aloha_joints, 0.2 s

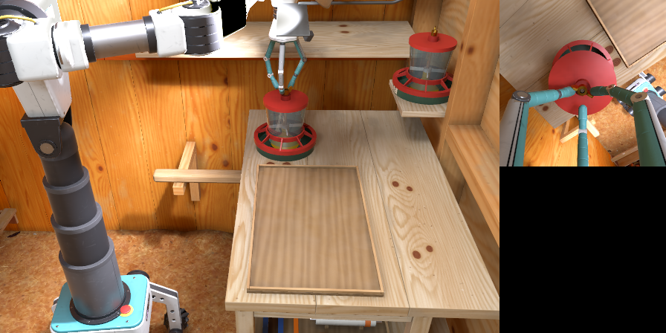R joints 91 -7 -90 62 91 -90 -127, 622 174 198, 0 0 -100, -96 -28 0, 29, tips 0 -21 199, 18 11 200, -18 10 200. Torso joints 453. Base. Camera 449 -1154 840, 4 82 -57, 100 -7 -2
[1.590, -0.126, -1.569, 1.076, 1.583, -1.579, -2.222, 0.17, 0.000, -0.021, 0.199, 0.018, 0.011, 0.200, -0.018, 0.010, 0.200, 0.453, 0.000, 0.000, 0.000]

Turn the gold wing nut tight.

[1.585, -0.148, -1.570, 1.029, 1.582, -1.573, -1.689, 0.16, 0.000, -0.021, 0.199, 0.018, 0.011, 0.199, -0.018, 0.010, 0.200, 0.455, 0.000, 0.000, 0.000]
